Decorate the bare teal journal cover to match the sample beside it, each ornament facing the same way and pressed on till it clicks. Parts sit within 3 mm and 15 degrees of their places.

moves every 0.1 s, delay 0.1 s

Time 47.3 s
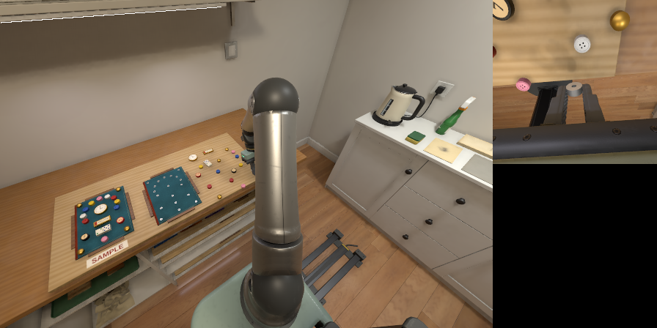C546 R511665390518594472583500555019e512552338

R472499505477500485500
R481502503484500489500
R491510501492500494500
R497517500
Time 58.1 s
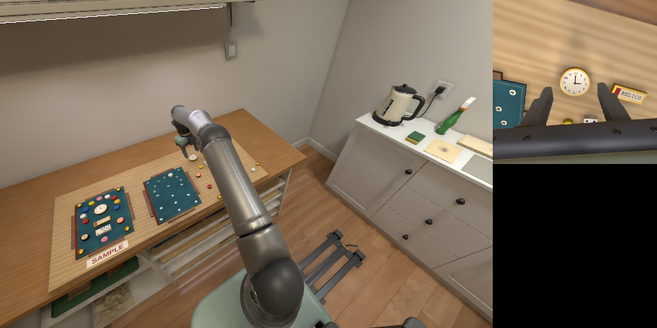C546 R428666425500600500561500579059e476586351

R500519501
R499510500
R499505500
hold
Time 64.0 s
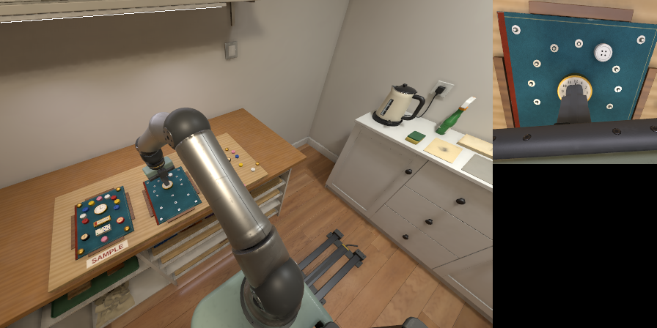C546 R408670378500600500573500568000e467562331

hold
R500506500
R500501500
hold
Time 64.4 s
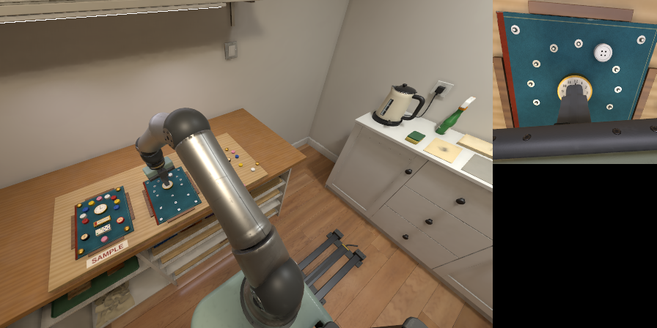C546 R408670378500600500573500568000e467562331

R500500500
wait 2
R500488500
R501477501500500500540
R506479509500501500540
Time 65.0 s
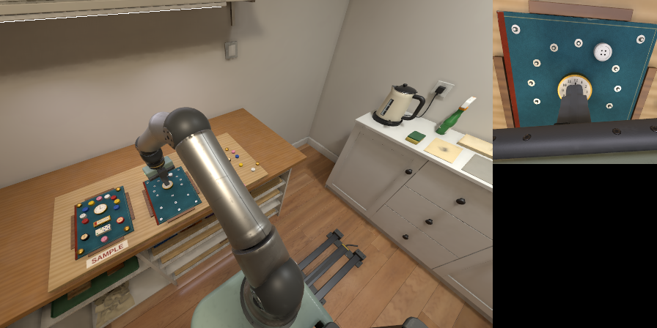C546 R408668378500600500573500568000e468561330

R512489519500502500540
R519495530500503500535
R524496539500504500500
R528498544500505500500
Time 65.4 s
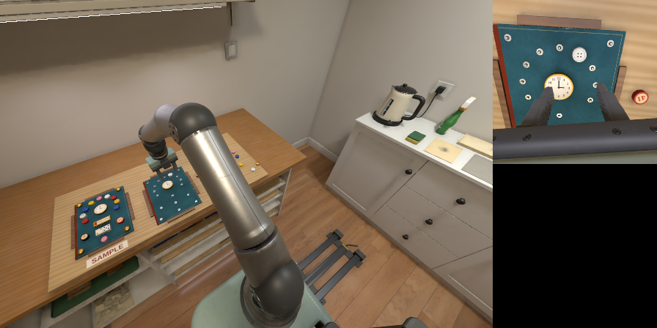C546 R413662386500600500575500566069e471560332

R530499546500505500500
R530500547500505500500
R530500547500505500500
R530500547500505500500
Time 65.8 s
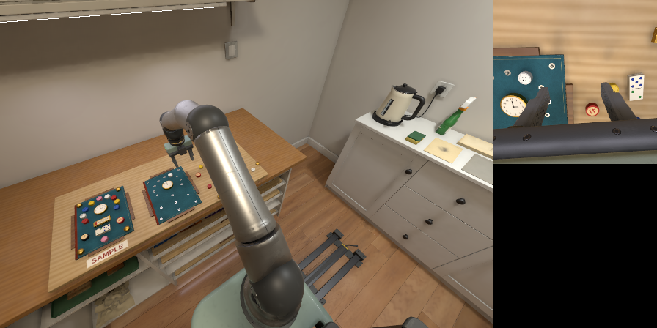C546 R426661406500600500580500560069e477567341

R529500547501505500500
R528501545501505500500
R526501541500504500500
R521503533500503500500
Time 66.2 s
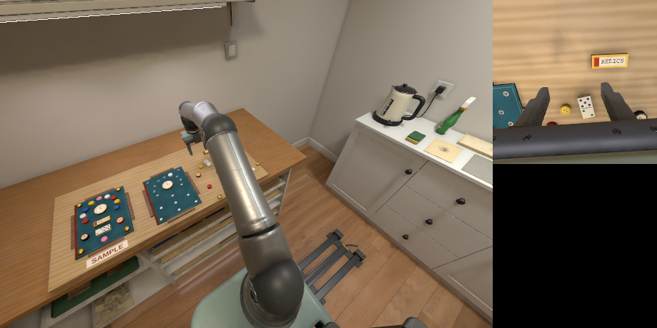C546 R440661427500600500585500553069e481579350

R515506524501502500500
R508508512
R503510504
R500506500
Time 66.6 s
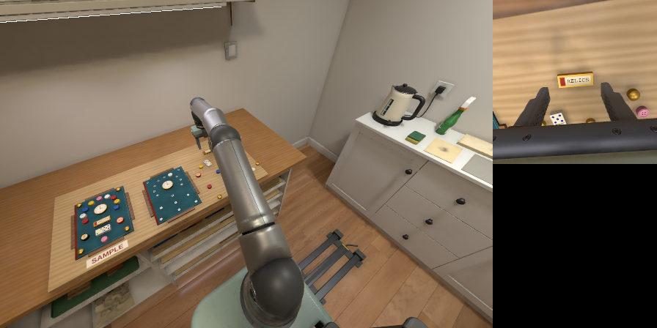C546 R447663437500600500586500551069e483590356

hold
hold
hold
R500513500499501500500
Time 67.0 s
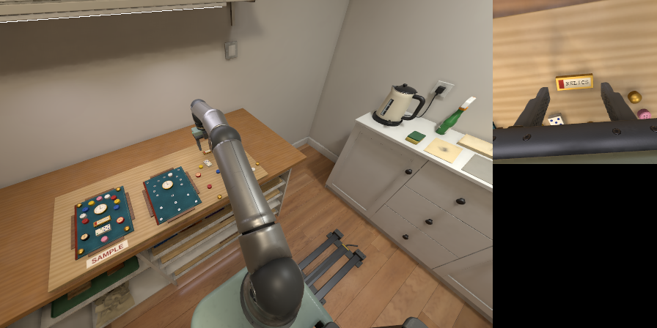C546 R447665437500600500586500551069e483591356

R500523500
R500520501
R500510500
R500505500
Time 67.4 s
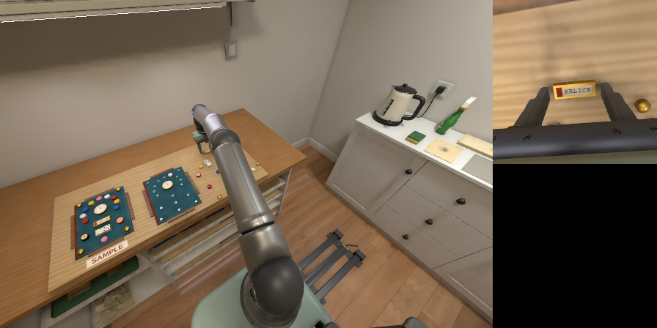C546 R447671437500600499587500550069e483595357

hold
hold
R500500500500500500460
R500500500500500500460
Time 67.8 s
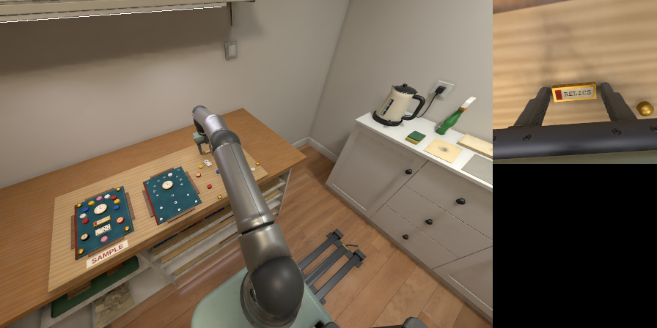C546 R447673438500600500587500550069e483595357

R500500500500500500460
R499500500500500500490
R499500500500500500490
R500500500500500500490
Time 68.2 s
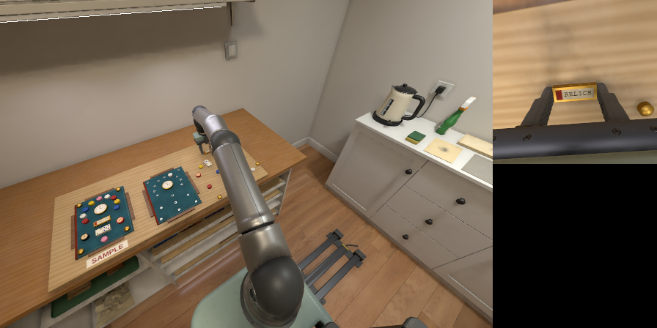C546 R447673438500600500587500550057e483595357

hold
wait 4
R500486500
R499474498
R496478488
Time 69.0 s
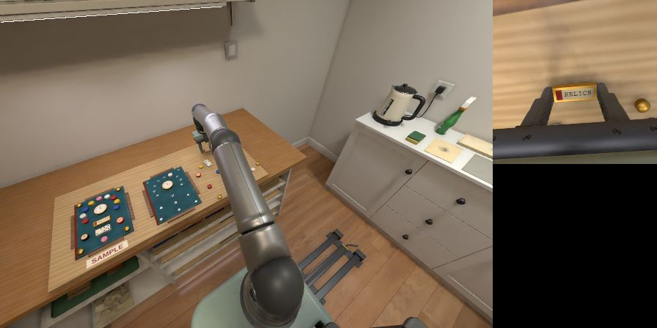C546 R447669438500600500587500550057e483594357

R491490477500499500500
R485493463
R480495452500499500500e499455477
R478497446
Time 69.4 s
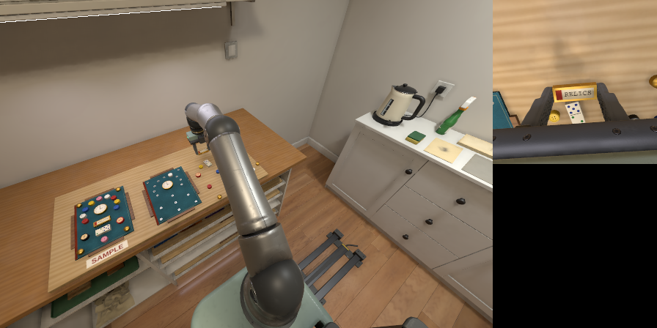C546 R441664425500600500586500551057e483579351

R478499444499499500500
R477500442499498500500
R477500442
R477499442
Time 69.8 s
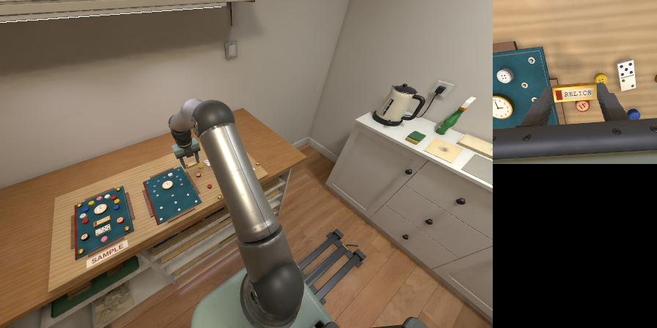C546 R431664400500600500585500553057e480562339

R478499443499499500500
R479500445499498500500
R480500450
R483501460500499500500
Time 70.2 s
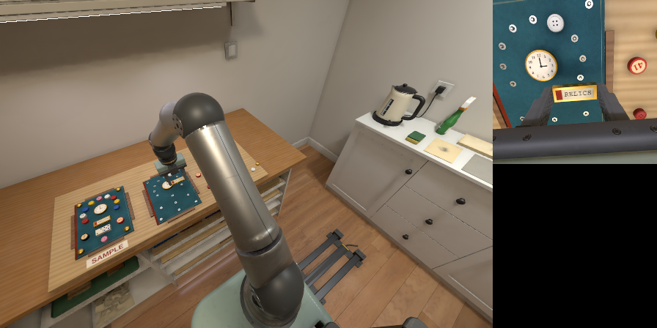C546 R421664375500600500584500554057e476553327

R488503472
R494506485
R498506496
R500504500
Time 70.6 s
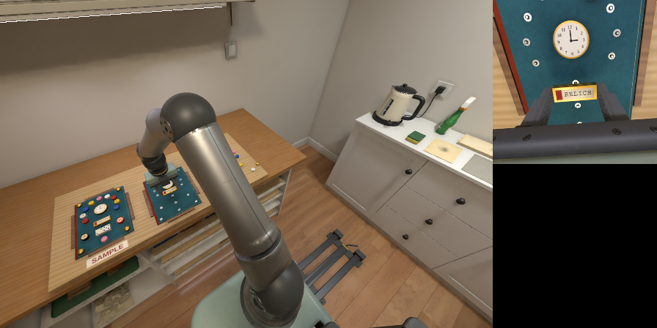C546 R417665364500600500584500555057e473550321

hold
hold
hold
R501508500
R501515500500500499500
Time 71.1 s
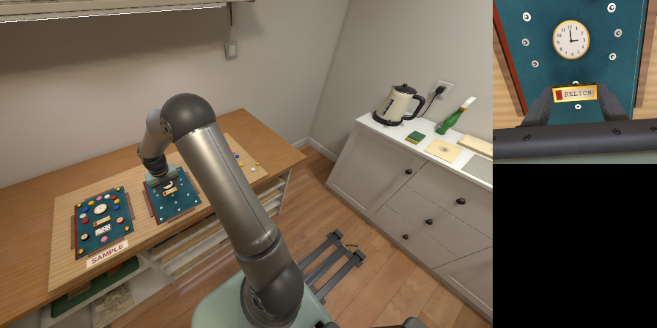C546 R417666364500600500584500555057e472550321

R501516500
R500513500
R501511500
R500511500
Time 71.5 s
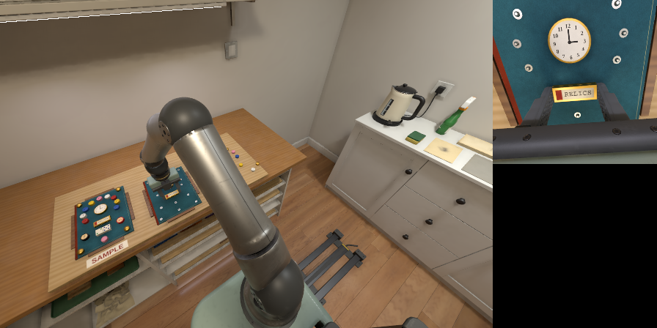C546 R417672364501600500584500555057e470553323

R500511500
R500510500
R500504500500500500500
R500498500
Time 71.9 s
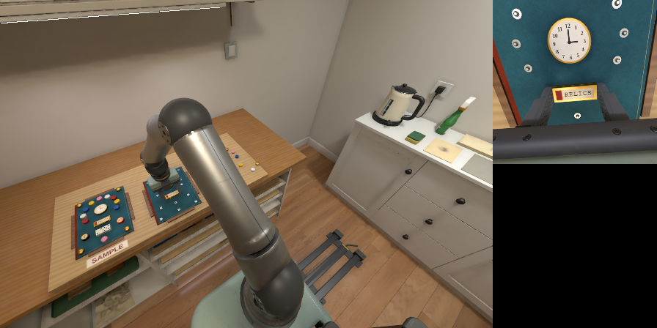C546 R417672365500600500584500555057e470554324

R500496500
hold
hold
hold
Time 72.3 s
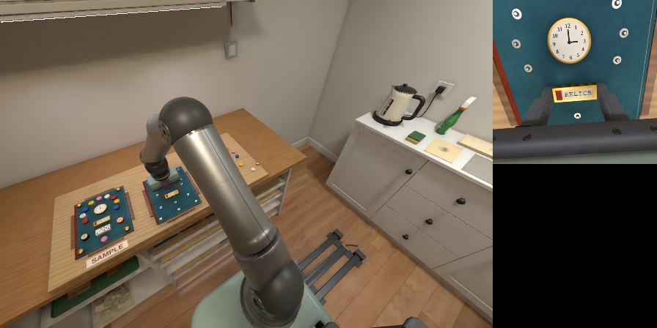C546 R417671364501600500584500555057e470553323

R500501500
R500503500500500500510
R500502500500500500506
R500498500
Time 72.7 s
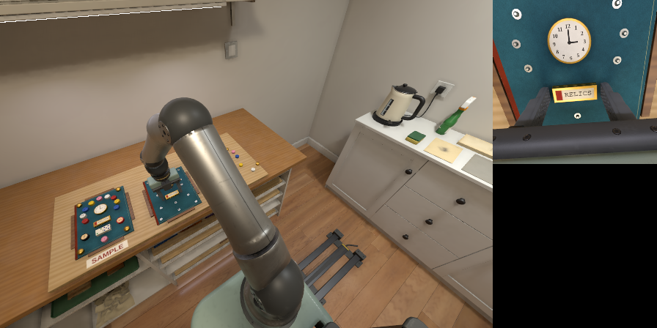C546 R417672364501600500584500555067e470553323

R500488500
R501478502500500500468
R506479509500499500500
R512485519500498500500
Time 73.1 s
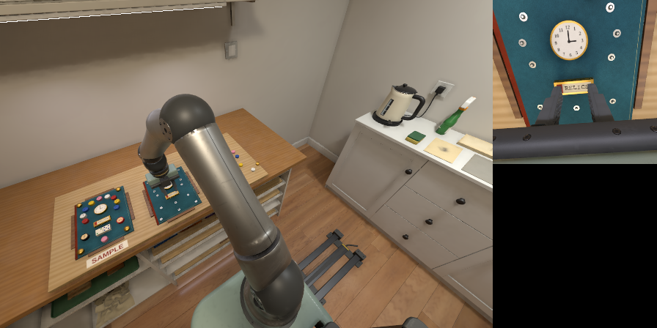C546 R417666365500600500584500555031e472551322

R520490531500497500500
R525493540500496500500
R528497545500496500500
R530499547500496500500
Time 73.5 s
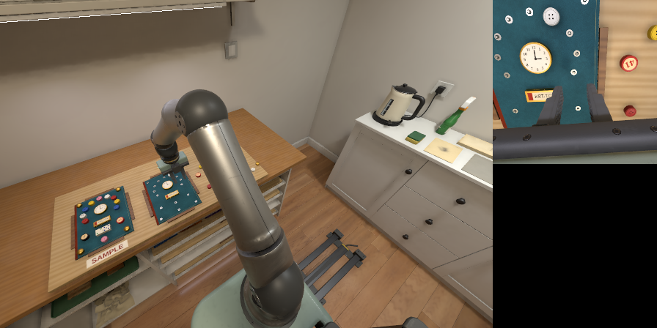C546 R427662380501600500581500559031e478551326

R531500547500495500500
R530501547500495500500e518515525
R529500546501496500500
R528500542501496500500
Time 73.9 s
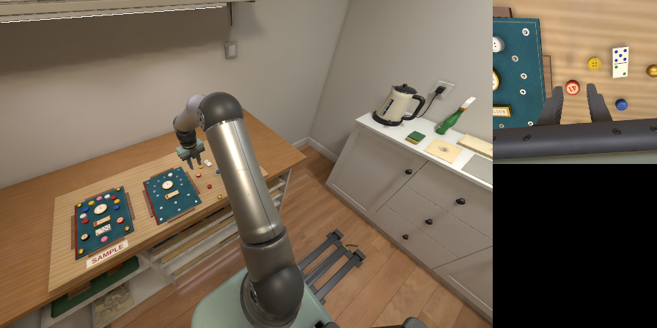C546 R441662401500600500576500565031e485557336

R521503533500497500500
R515506524500498500500
R508509512
R503509504
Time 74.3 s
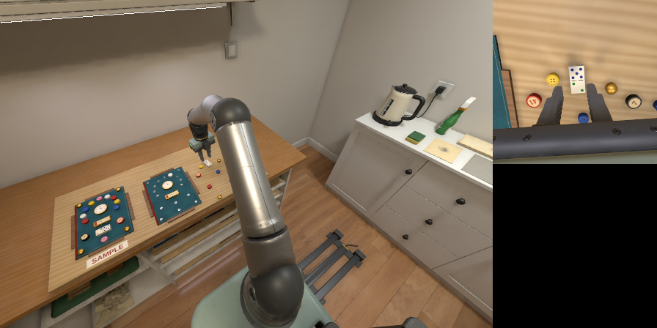C546 R449663413500600500574500568031e490564344

R499507500
hold
hold
hold
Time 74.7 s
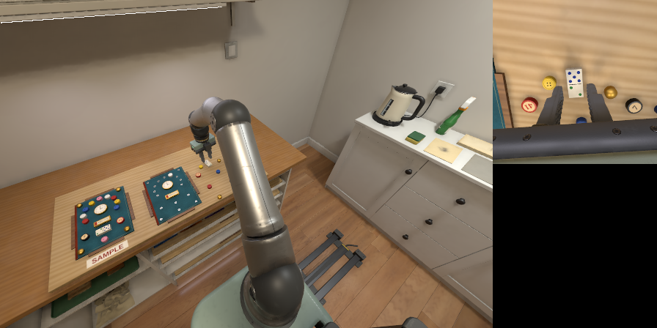C546 R449666414500600500573500568031e490565345

R501510500
R501520500
R500518500
R500510500
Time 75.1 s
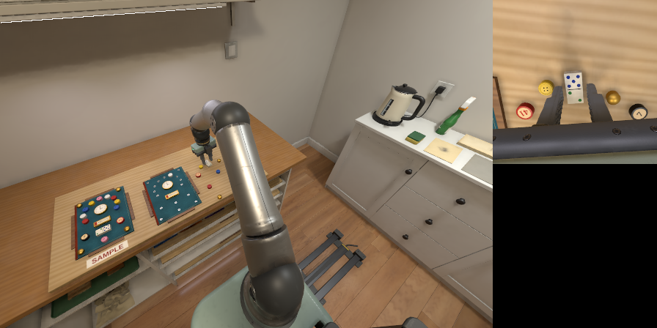C546 R450671414501600500574500568031e489567346

R500504500
R500502500
hold
R500500500500500501469
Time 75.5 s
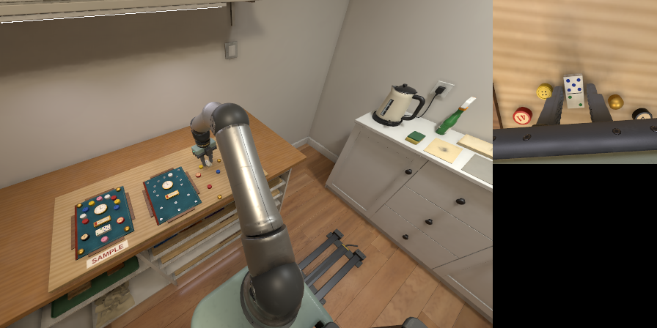C546 R450673414500600500573500568031e489568347

hold
R500500500500500500500
hold
R500500500
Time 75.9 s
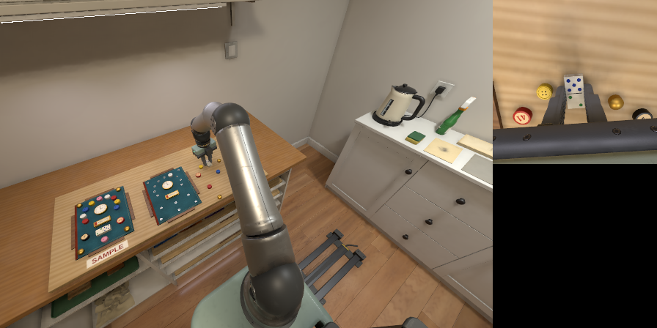C546 R449673414500600500573500568023e489568347

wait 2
R500486500
R500474499500501500500
R497477492500506500500
R493489484500513500500
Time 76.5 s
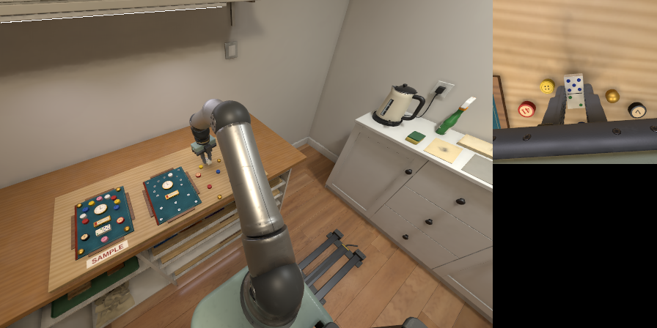C546 R450667414500600500574500567023e490565345

R488494474500521500500
R485495467500528500500
R484497463499531499500
R484499462499532500500
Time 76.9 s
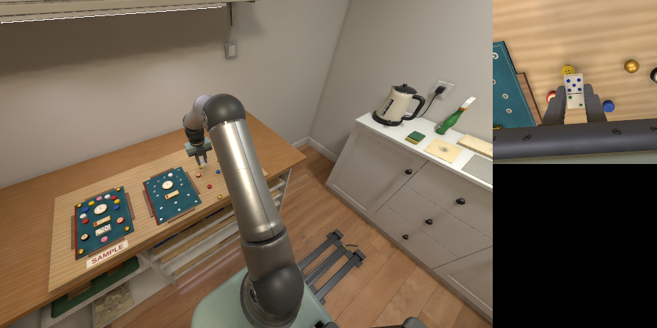C546 R445663403500600501591500541023e486558338

R483500461500533500500
R483500461500533500500
R482500461500533500500
R483500461500533500500
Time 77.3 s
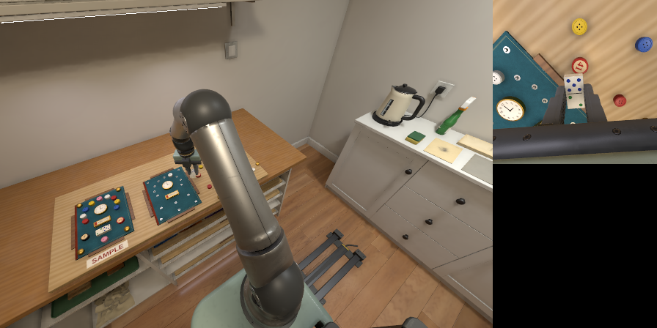C546 R437663386500600500600500492023e479551326

R483500460499533500500
R483500461499533500500
R483499462500532500500
R484500465500529499500
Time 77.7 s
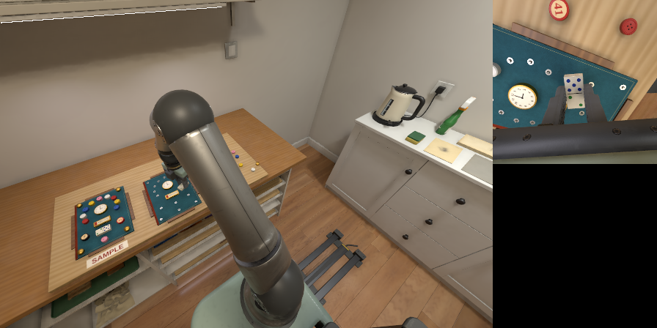C546 R429663369500600500583500444023e472546314

R488502472500523500500
R492504481500517500500
R496505490500509500500
R498506496
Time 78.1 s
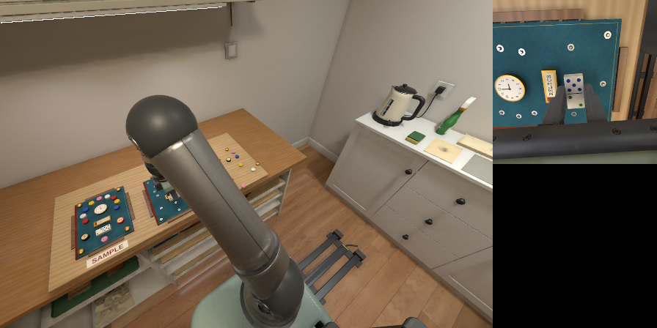C546 R424664357500600500560500420023e467544306

R500504500
hold
hold
R500508500
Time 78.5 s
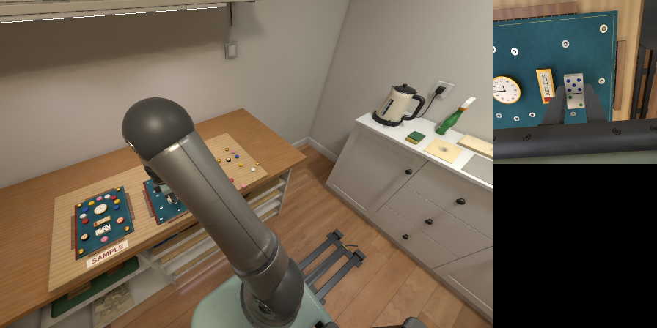C546 R423666355500600500556500417023e466545306

R500516500
R500517500
R500513500
R500510500
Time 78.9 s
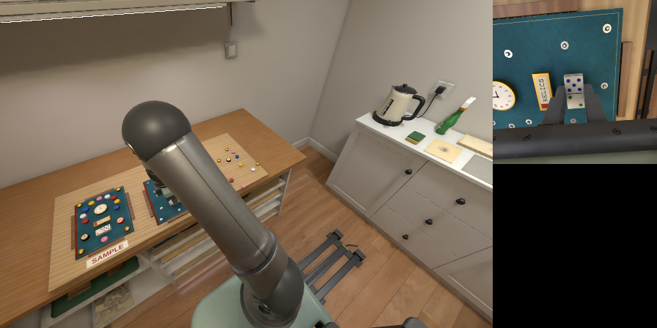C546 R423671355500600500556500417023e464547307

R500511500
R500511500499501500500
hold
R500504500
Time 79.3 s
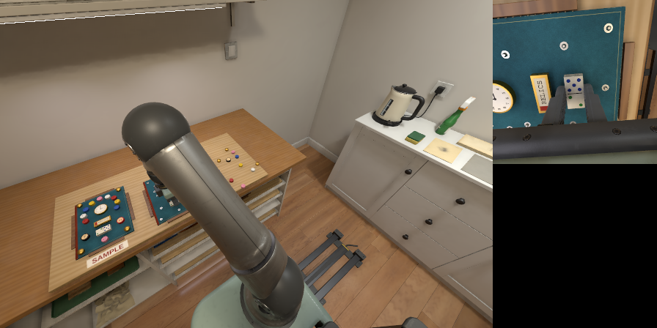C546 R423672356500600500556500417023e463548308

R500498500
R500497500
hold
hold
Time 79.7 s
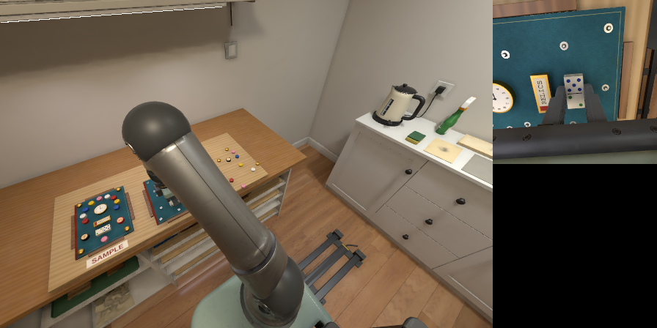C546 R423671355500600500555500417023e464547308

R500500501
R500502501500500500510
R500502500500500500506
R500499500
R500488500e508494498
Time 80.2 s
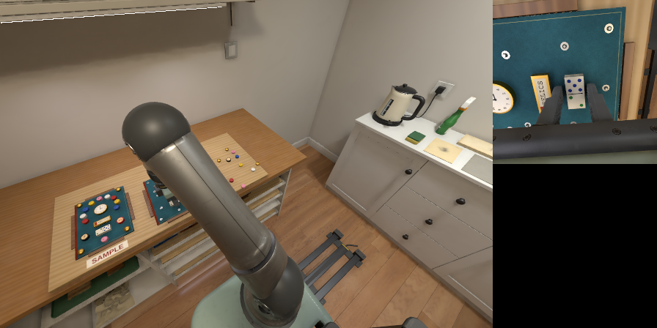C546 R423672355500600500555500417029e464548308

R501478501500500500508
R504479509
R508486519
R513492530
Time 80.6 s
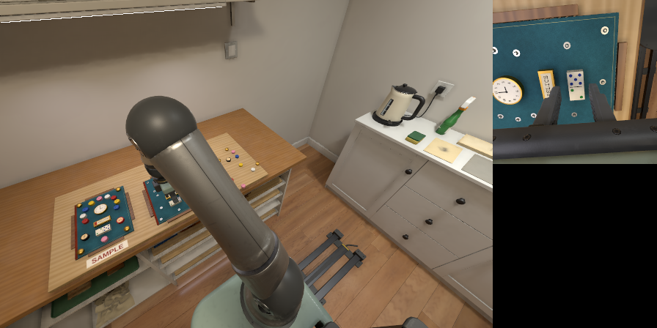C546 R424664357500600500555500417037e468545307

R517494539
R520498545500499500500
R521500546
R519500545
